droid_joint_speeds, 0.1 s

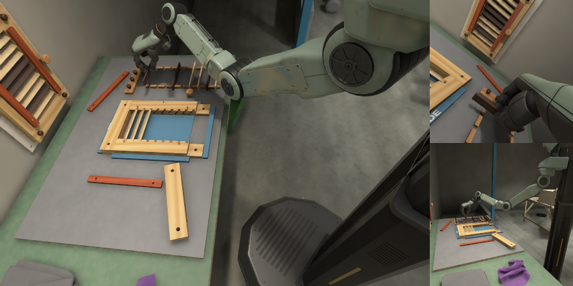R joints 11 45 64 32 -76 -44, 837 -17 99, 13 8 -99, 81 57 15, 2, tips 20 45 148, 31 66 150, 8 66 150, -13 50 69. Torso joints 576. Base. Camera 16 401 746, 44 -38 -81, -74 -66 -10

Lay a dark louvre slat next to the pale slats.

[-0.02, -0.53, 0.86, 0.17, -0.04, 0.17, 1.00, 0.000, 0.000, 0.000, 0.000, 0.000, 0.000, 0.000, 0.000, 0.000, 0.000, 0.009, -0.007, 0.000, 0.000, 0.000, 0.00]
